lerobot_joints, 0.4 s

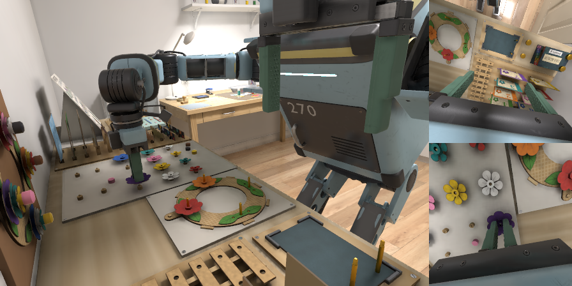R joints 125 29 -95 86 -87 87 -120, 576 -149 39, 0 0 -100, 7 100 0, 13. L joints 154 48 -99 99 -66 102 -128, 490 263 240, 0 0 -100, 0 100 0, 110. Torso joints 343. Base. Camera 712 424 298, -50 -80 -33, -83 55 -7
{"right_j1.pos": 124.7, "right_j2.pos": 29.1, "right_j3.pos": -95.0, "right_j4.pos": 85.6, "right_j5.pos": -86.9, "right_j6.pos": 86.7, "right_j7.pos": -119.9, "right_grip.pos": 12, "left_j1.pos": 153.7, "left_j2.pos": 48.3, "left_j3.pos": -98.8, "left_j4.pos": 99.4, "left_j5.pos": -66.4, "left_j6.pos": 101.7, "left_j7.pos": -128.1, "left_grip.pos": 100, "t1.pos": 342.7, "forward.pos": 0.0, "left.pos": 0.0, "turn_left.pos": 0.0}

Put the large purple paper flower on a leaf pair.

{"right_j1.pos": 126.2, "right_j2.pos": 25.2, "right_j3.pos": -93.4, "right_j4.pos": 87.9, "right_j5.pos": -85.3, "right_j6.pos": 88.7, "right_j7.pos": -112.2, "right_grip.pos": 9, "left_j1.pos": 153.7, "left_j2.pos": 48.4, "left_j3.pos": -98.8, "left_j4.pos": 99.4, "left_j5.pos": -66.4, "left_j6.pos": 101.7, "left_j7.pos": -128.1, "left_grip.pos": 100, "t1.pos": 342.8, "forward.pos": -0.1, "left.pos": -0.2, "turn_left.pos": 0.0}
